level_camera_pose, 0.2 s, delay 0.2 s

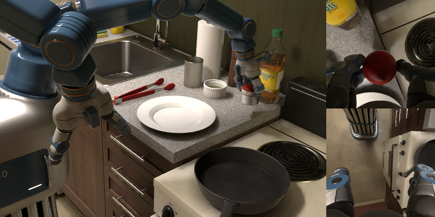R -129 416 669, 5 97 24, 80 -18 57, 115, tips 0 -72 116, 15 70 117, -15 70 117. L 317 576 1283, 27 96 3, 34 -6 -94, 52, tips 0 38 115, 16 -36 117, -16 -37 117. Camera 683, 1 46 89, 100 -3 0
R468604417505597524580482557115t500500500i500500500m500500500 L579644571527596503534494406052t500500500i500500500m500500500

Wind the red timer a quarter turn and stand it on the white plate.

R474609424513585551582462543115 L566632555516597480536475410038t500477490i499521493m501521493
